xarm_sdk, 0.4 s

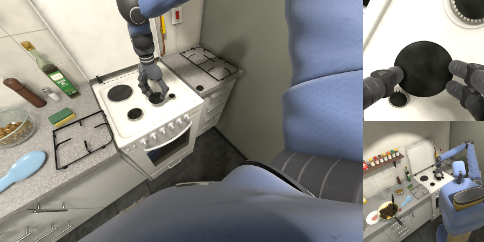R 630 -22 71, -1 -2 -100, 62 78 -2, 59, tips 0 -39 178, 15 43 179, -15 43 179. Base. Camera 126 -23 514, 55 -15 -82, -27 -96 0
arm.set_servo_cartesian([630.4, -22.5, 70.9, -179.0, 0.3, 141.4])
arm.set_gripper_position(329)
arm.move_thumb(0.0, -38.6, 177.6)
arm.move_index(15.2, 43.0, 178.8)
arm.move_middle(-15.2, 42.7, 178.6)
base.move(0.0, 0.0, 0.0)

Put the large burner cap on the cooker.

arm.set_servo_cartesian([600.1, 74.0, 69.2, -179.0, 0.3, 141.4])
arm.set_gripper_position(246)
arm.move_thumb(0.0, -14.4, 170.8)
arm.move_index(15.2, 24.4, 175.4)
arm.move_middle(-15.2, 24.2, 175.2)
